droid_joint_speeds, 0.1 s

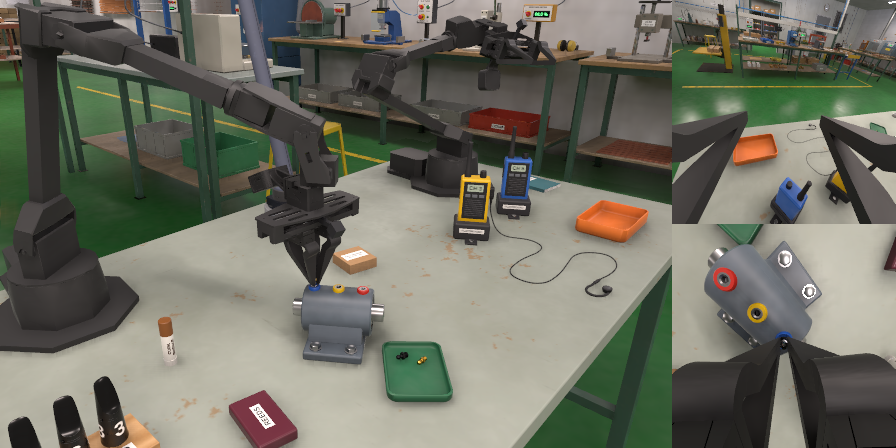R joints 42 11 102 0 67 -142, 353 -209 893, 0 0 -100, 6 -100 0, 6. L joints -83 -63 142 77 99 104, 258 477 1121, 94 -23 -25, -22 -97 8, 66. Camera 878 -609 1250, -70 59 -39, 65 76 0

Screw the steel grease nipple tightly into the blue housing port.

[0.01, 0.01, -0.02, -0.01, 0.00, 2.06, 1.00, 0.00, 0.00, 0.00, 0.00, 0.00, 0.00, 0.00]
